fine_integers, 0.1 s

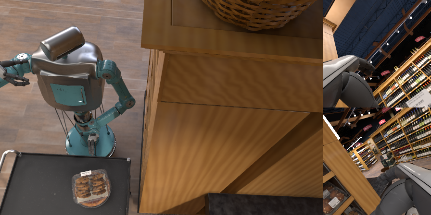R 314 -65 1677, -28 92 -26, 95 30 3, 96, tips 15 -12 123, 21 106 124, 4 106 125. L 439 169 1044, 95 14 -29, -28 -8 -96, 96, tips 15 20 119, 21 -113 120, 4 -113 121. Camera 1067 447 2677, -52 8 -85, -2 99 10
31417,-6544,167665,-11259,-15708,-9005,9600,1502,-1199,12308,2122,10561,12426,404,10631,12534,43886,16948,104372,-15330,12732,-9859,9600,1533,1952,11871,2094,-11307,12005,359,-11310,12098

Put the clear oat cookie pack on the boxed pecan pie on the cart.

done
